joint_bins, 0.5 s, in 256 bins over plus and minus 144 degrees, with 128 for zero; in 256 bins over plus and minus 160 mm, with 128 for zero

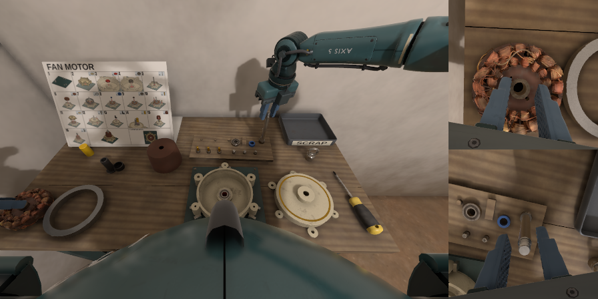R joints 108 26 -118 78 -73 68 23, 570 -147 146, 13 5 -99, 40 -92 0, 30. L joints 105 118 -115 103 -87 59 -28, 295 572 57, 41 -10 -91, -20 -98 2, 28. Torso joints 385. Base. Head 0 49. Camera 108 0 490, 66 0 -75, 0 -100 0

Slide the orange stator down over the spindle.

127 128 127 128 127 126 129 69 128 128 128 128 128 128 128 66 128 128 128 128 128 128
